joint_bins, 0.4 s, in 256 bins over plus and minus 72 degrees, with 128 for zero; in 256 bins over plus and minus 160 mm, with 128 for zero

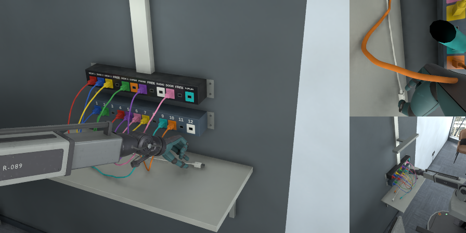R joints 16 71 145 -8 -13 -44, 779 -228 34, 32 -61 -73, 92 38 9, 9, tips 15 28 122, 15 68 123, 7 36 87, -9 32 78, -18 32 70. Torso joints 688. Base. Camera -254 -810 820, 76 45 -46, 49 -87 -5

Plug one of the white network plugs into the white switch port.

125 127 139 91 128 161 24 128 128 128 128 128 128 128 128 128 128 128 128 128 128 128 128 128 128 128
